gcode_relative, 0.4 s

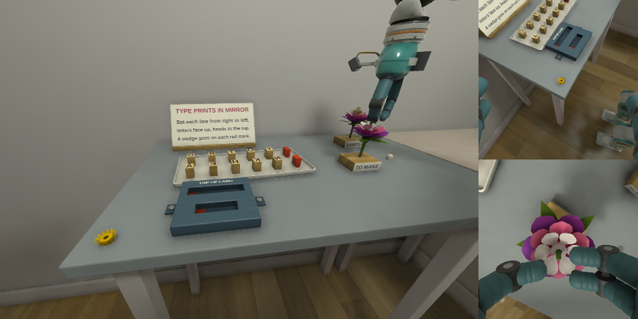R 476 -434 116, 0 0 -100, 47 -88 0, 18, tips 0 -18 130, 12 17 131, -12 17 130. L 362 234 241, 28 -69 -67, -95 -32 -7, 126, tips 0 75 145, 12 -74 147, -12 -74 147. Base. Head -17 26. Camera 194 -27 210, 86 -26 -44, -29 -96 0

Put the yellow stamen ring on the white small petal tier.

T1 G91 G1 X-7.4 Y56.5 Z22.5 A0.0 B-0.1 C-4.7 S29.7
T1 M100 (thumb) 0.0 -4.0 0.0
T1 M100 (index) 0.0 3.9 0.0
T1 M100 (middle) 0.0 2.8 0.4
